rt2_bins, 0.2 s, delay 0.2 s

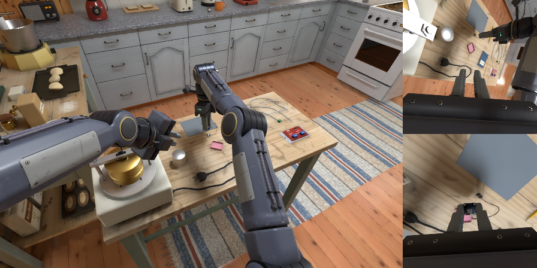R 642 -338 891, -15 2 -99, 64 -76 -11, 22. L 463 -144 1058, 37 -60 -71, 24 -67 70, 14. Camera 48 -36 1479, 66 -31 -69, -42 -91 0

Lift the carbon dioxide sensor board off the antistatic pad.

0 120 125 129 125 135 79 255 141 98 100 108 122 139 222
